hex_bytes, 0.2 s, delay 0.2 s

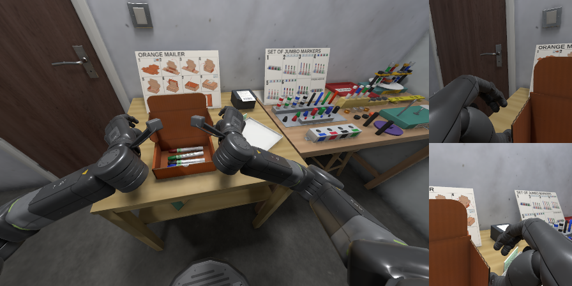R 28 311 414, -32 65 69, 52 -49 70, 34, tips 14 23 124, 24 72 125, 6 72 126, -10 40 66, -21 39 60. L -234 310 360, 3 65 76, 76 48 -44, 34, tips 14 -23 124, 24 -72 125, 6 -72 125, -10 -40 66, -22 -39 59. Base. Head -12 36. Camera 1267, 2 72 70, 100 -3 0

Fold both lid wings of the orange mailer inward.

83280785CA93928736A0B8008008008008008008008008008008008008008008008357FE85A56090C8CB9EA800800800800800800800800800800800800800800800800800800800800
